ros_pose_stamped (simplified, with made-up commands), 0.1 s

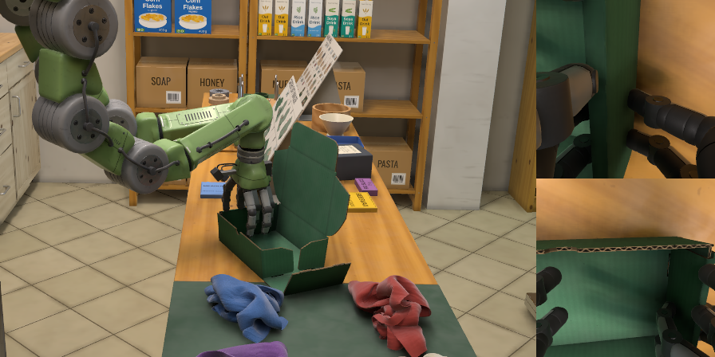R 487 -47 918, 2 13 -99, -1 99 13, 105, tips 18 -57 147, 18 64 145, -18 63 145, -18 -58 147. L 553 24 872, 1 -25 -97, 1 97 -25, 3, tips 18 7 143, 18 -12 144, -18 -13 144, -18 7 144. Base. Camera -273 -1541 1592, 45 83 -33, 88 -47 3
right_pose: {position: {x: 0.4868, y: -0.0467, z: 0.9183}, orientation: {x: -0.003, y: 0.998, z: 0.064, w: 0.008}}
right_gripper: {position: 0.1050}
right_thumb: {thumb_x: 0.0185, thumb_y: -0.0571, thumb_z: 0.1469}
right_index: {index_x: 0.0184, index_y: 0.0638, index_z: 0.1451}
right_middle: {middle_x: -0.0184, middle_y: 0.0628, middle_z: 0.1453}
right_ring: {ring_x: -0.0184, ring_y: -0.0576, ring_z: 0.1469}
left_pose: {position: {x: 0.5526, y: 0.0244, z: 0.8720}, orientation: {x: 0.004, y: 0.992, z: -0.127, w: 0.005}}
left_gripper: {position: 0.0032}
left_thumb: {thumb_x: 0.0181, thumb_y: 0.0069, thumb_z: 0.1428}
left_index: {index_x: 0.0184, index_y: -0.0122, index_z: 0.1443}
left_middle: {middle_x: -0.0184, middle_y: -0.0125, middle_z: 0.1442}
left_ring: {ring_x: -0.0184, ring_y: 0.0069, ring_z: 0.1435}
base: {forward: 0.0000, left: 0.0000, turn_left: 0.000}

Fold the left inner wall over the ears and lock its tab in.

right_pose: {position: {x: 0.4833, y: -0.0572, z: 0.8898}, orientation: {x: 0.010, y: 1.000, z: 0.000, w: -0.001}}
right_gripper: {position: 0.0880}
right_thumb: {thumb_x: 0.0184, thumb_y: -0.0572, thumb_z: 0.1469}
right_index: {index_x: 0.0184, index_y: 0.0203, index_z: 0.1464}
right_middle: {middle_x: -0.0184, middle_y: 0.0232, middle_z: 0.1464}
right_ring: {ring_x: -0.0184, ring_y: -0.0580, ring_z: 0.1469}
left_pose: {position: {x: 0.5557, y: 0.0196, z: 0.8747}, orientation: {x: 0.007, y: 0.991, z: -0.131, w: 0.001}}
left_gripper: {position: 0.0013}
left_thumb: {thumb_x: 0.0181, thumb_y: 0.0080, thumb_z: 0.1429}
left_ring: {ring_x: -0.0184, ring_y: 0.0074, ring_z: 0.1441}
base: {forward: -0.0001, left: 0.0001, turn_left: 0.001}
